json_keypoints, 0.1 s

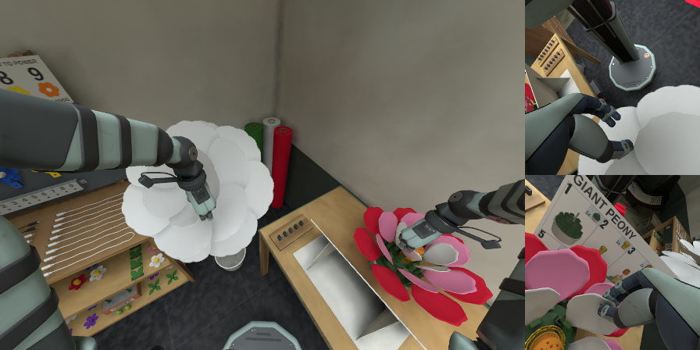R 376 -445 280, 9 -23 -97, -30 92 -25, 0, tips 12 32 104, 20 42 105, 5 41 105, -9 36 47. L 421 193 398, 39 32 -86, 62 60 51, 31, tips 13 -18 104, 20 -61 106, 5 -61 105, -8 -34 55. Base. Camera 136 1 825, 71 2 -71, 3 -100 0
{"right": {"points": [364.7, -416.7, 395.8, 378.9, -453.9, 282.2, 372.8, -435.6, 277.2], "thumb": [12.3, 32.0, 104.0], "index": [19.6, 41.8, 104.9], "middle": [4.9, 41.5, 105.0], "ring": [-8.7, 36.3, 46.5]}, "left": {"points": [373.4, 154.3, 500.9, 436.4, 208.3, 410.6, 404.9, 178.1, 384.8], "thumb": [12.7, -17.7, 104.5], "index": [19.8, -61.3, 105.5], "middle": [5.4, -60.8, 105.4], "ring": [-8.4, -33.9, 55.3]}, "base": [0.0, 0.0, 0.000]}

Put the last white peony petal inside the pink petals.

{"right": {"points": [365.2, -416.8, 387.8, 379.0, -454.1, 274.2, 372.9, -435.7, 269.2], "thumb": [12.7, 42.9, 100.1], "index": [18.3, 37.0, 102.9], "middle": [4.5, 35.8, 102.0], "ring": [-8.6, 36.3, 46.4]}, "left": {"points": [373.4, 154.0, 500.9, 436.6, 208.1, 410.7, 404.8, 177.6, 384.7], "thumb": [12.6, -17.9, 104.5], "middle": [5.3, -60.8, 105.6], "ring": [-8.5, -33.9, 55.0]}, "base": [-0.1, 0.1, 0.000]}
